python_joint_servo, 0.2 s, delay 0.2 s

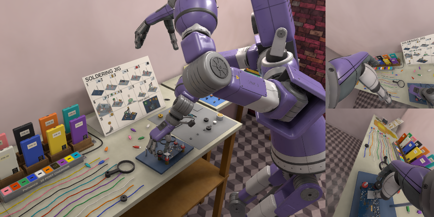R joints 91 24 -99 105 33 -57 62, 457 51 53, 0 -1 -100, 81 58 -1, 32, tips 15 23 124, 24 69 126, 6 70 125, -10 41 60. L joints 138 34 -63 98 -97 111 -120, 464 110 541, 0 0 -100, -100 0 0, 96, tips 15 12 123, 21 -106 124, 4 -106 125, -13 -107 122. Torso joints 465. Base. Camera 281 1041 877, 14 -84 -52, -98 -19 3
right.servo_j([1.582, 0.427, -1.732, 1.830, 0.583, -0.998, 1.073])
right.gripper.move(0.032)
right.move_thumb(0.015, 0.023, 0.124)
right.move_index(0.024, 0.069, 0.126)
right.move_middle(0.006, 0.070, 0.125)
right.move_ring(-0.010, 0.041, 0.060)
left.servo_j([2.401, 0.598, -1.105, 1.712, -1.691, 1.936, -2.087])
left.gripper.move(0.096)
left.move_thumb(0.015, 0.012, 0.123)
left.move_index(0.021, -0.106, 0.124)
left.move_middle(0.004, -0.106, 0.125)
left.move_ring(-0.013, -0.107, 0.122)
torso.move(0.465)
base.move(0.000, 0.000, 0.000)

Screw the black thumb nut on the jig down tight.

right.servo_j([1.815, 0.414, -1.987, 1.666, 1.261, -0.484, 0.195])
right.move_thumb(0.015, 0.024, 0.124)
right.move_index(0.024, 0.070, 0.125)
right.move_ring(-0.010, 0.040, 0.065)
left.servo_j([2.399, 0.599, -1.107, 1.714, -1.692, 1.934, -2.086])
